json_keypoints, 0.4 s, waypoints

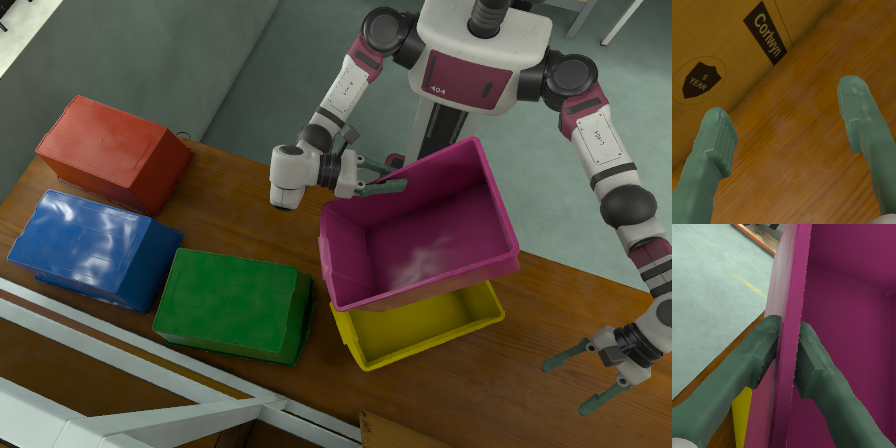R 440 -57 1228, -29 93 -20, 91 34 25, 1. L 677 341 1145, 63 -38 -68, -56 -83 -6, 70. Camera 819 -23 1953, -33 -15 -93, -36 93 -2
{"right": {"points": [475.4, -168.7, 1252.4, 430.7, -60.2, 1225.2, 450.0, -53.0, 1230.5]}, "left": {"points": [601.4, 386.0, 1227.0, 652.1, 303.7, 1142.9, 702.0, 378.2, 1148.0]}}

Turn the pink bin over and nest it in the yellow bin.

{"right": {"points": [500.3, -106.3, 1261.3, 477.2, -13.6, 1187.9, 495.2, -6.5, 1194.1]}, "left": {"points": [600.8, 386.1, 1227.4, 651.5, 303.7, 1143.3, 701.4, 378.2, 1148.4]}}
